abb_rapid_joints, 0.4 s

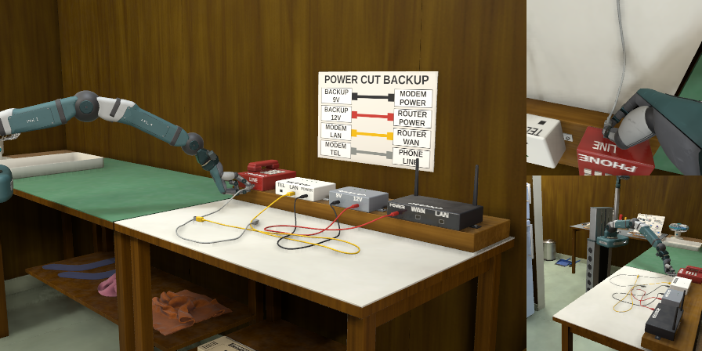R joints 10 68 50 19 -171, 885 -160 66, 95 -26 -18, -15 15 -98, 0, tips 19 40 122, 16 59 126, 7 45 63. Torso joints 575. Base. Camera 74 -1992 453, 42 89 -17, 90 -43 -1
MoveAbsJ [9.5,68.4,49.5,19.4,-170.9], vmax, fine, tool0;
g_MoveTo 0.0;
Set_thumb [19.4,39.9,122.1];
Set_index [15.7,58.5,125.7];
Set_middle [6.6,44.7,62.7];
Set_torso [575.3];
Set_base [0.0,0.0,0.0];

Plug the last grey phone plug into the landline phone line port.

MoveAbsJ [8.9,70.7,44.5,21.7,-170.7], vmax, fine, tool0;
g_MoveTo 0.5;
Set_thumb [18.7,61.6,112.6];
Set_index [21.6,30.2,111.9];
Set_middle [6.6,44.8,63.6];
Set_base [0.3,0.0,0.1];
